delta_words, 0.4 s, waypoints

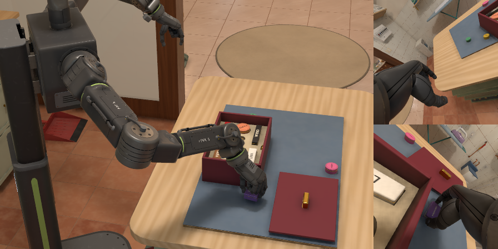R 171 1147 1405, -6 100 3, 92 7 -39, 22, tips 13 15 104, 12 63 105, 5 37 58, -8 34 52, -17 33 47. L -68 969 2038, 0 100 0, -99 0 -12, 32, tips 13 -8 104, 12 -70 106, 5 -37 62, -9 -34 55, -18 -33 50. Base. Camera 1180, -1 54 84, 100 2 0

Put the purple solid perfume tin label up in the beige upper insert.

R left 2 up 72 away 5 ccw 3 close 15t501512498i501488498m500500496r500500497l500500498 L close 1t500501500i500500500m500500500r500500499l500500500 B500500500
